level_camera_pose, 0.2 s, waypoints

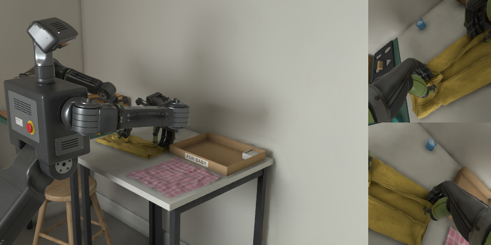R -99 724 1896, -20 97 -14, 58 23 78, 20, tips 15 29 124, 21 64 125, 4 64 125, -13 65 122, -28 67 109. L -267 718 1985, -9 97 -22, -63 -23 -74, 22, tips 15 -28 125, 21 -65 125, 4 -65 125, -13 -66 121, -28 -68 109. Base. Camera 753, 1 31 95, 100 -2 0
R475681724480597486558523578020t500500500i500500500m500500500r500500500l500500500 L433679746491597478437477426022t500500500i500500500m500500500r500500500l500500500 B500500500

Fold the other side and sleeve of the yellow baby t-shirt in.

R475681723478596483557527578021i500501500m500501500l500501500 L433679745487596474438472427022i500500501m500500501
